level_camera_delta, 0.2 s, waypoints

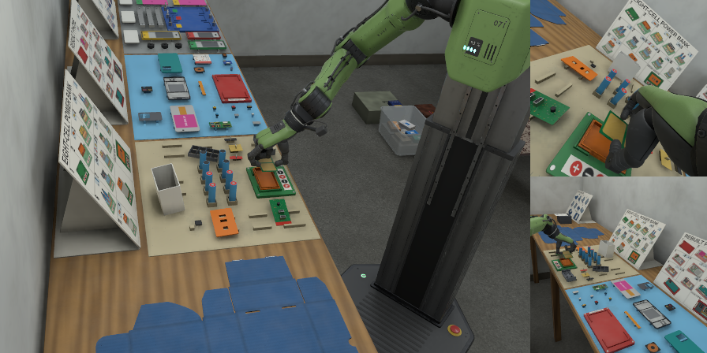R 92 861 1230, -6 100 0, -96 -5 -26, 24, tips 17 19 107, 17 73 108, 7 44 69, -10 41 61. Base. Camera 922, 6 59 81, 99 -10 0

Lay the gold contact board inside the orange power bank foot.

R504522496500499497486t500504499i501495499m500500500r500500500
